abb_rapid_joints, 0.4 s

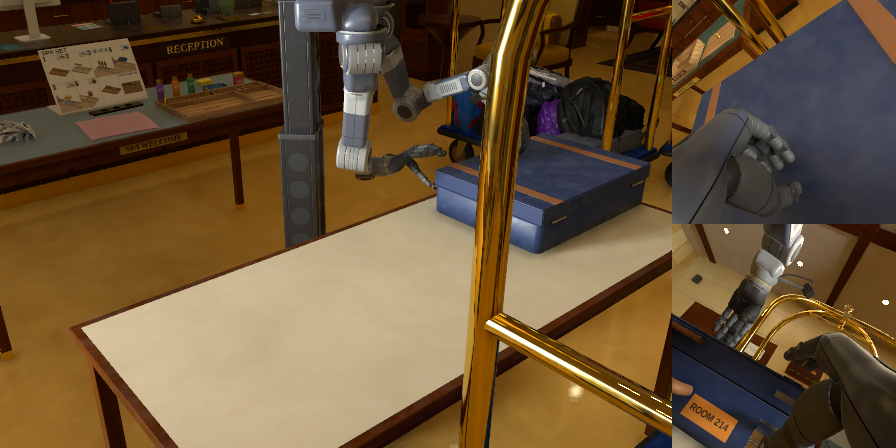R joints -107 16 23 42 -102 -115 118, 287 47 98, 88 -34 -35, 33 -12 94, 96, tips 15 -12 123, 21 104 125, 4 106 125, -13 107 122, -28 105 102. L joints 25 29 -53 96 21 -76 6, 506 51 158, 0 0 -100, -87 49 0, 20, tips 15 -29 125, 21 -64 126, 4 -64 125, -12 -64 122, -28 -67 109. Torso joints 681. Base. Camera 238 -1960 866, -12 89 -43, 99 12 -2
T_ROB_R: MoveAbsJ [-106.8,16.4,22.9,42.1,-102.0,-115.1,118.3], vmax, fine, tool0;
T_ROB_R: g_MoveTo 96.0;
T_ROB_R: Set_thumb [15.1,-12.3,123.0];
T_ROB_R: Set_index [21.0,104.0,124.8];
T_ROB_R: Set_middle [4.0,106.2,125.5];
T_ROB_R: Set_ring [-12.6,106.7,121.6];
T_ROB_R: Set_little [-27.9,104.7,102.0];
T_ROB_L: MoveAbsJ [24.6,29.1,-53.3,96.2,21.4,-75.8,5.7], vmax, fine, tool0;
T_ROB_L: g_MoveTo 20.1;
T_ROB_L: Set_thumb [14.7,-29.2,124.7];
T_ROB_L: Set_index [20.7,-64.3,125.8];
T_ROB_L: Set_middle [4.2,-64.2,125.5];
T_ROB_L: Set_ring [-12.0,-64.5,122.0];
T_ROB_L: Set_little [-27.9,-67.0,109.3];
Set_torso [681.5];
Set_base [0.0,0.0,0.0];

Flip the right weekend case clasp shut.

T_ROB_R: MoveAbsJ [-106.8,16.5,23.2,41.7,-102.2,-115.1,118.6], vmax, fine, tool0;
T_ROB_R: Set_index [21.0,105.6,124.3];
T_ROB_R: Set_middle [4.1,106.4,125.5];
T_ROB_R: Set_ring [-12.5,106.3,121.5];
T_ROB_R: Set_little [-27.9,104.9,101.9];
T_ROB_L: MoveAbsJ [24.8,28.4,-53.4,95.6,21.0,-74.8,5.4], vmax, fine, tool0;
T_ROB_L: Set_thumb [14.6,-29.2,124.7];
T_ROB_L: Set_index [20.8,-64.3,125.8];
T_ROB_L: Set_middle [4.2,-64.6,125.5];
T_ROB_L: Set_ring [-12.1,-64.4,122.0];
T_ROB_L: Set_little [-27.8,-67.3,109.3];
Set_base [-0.1,0.1,0.0];
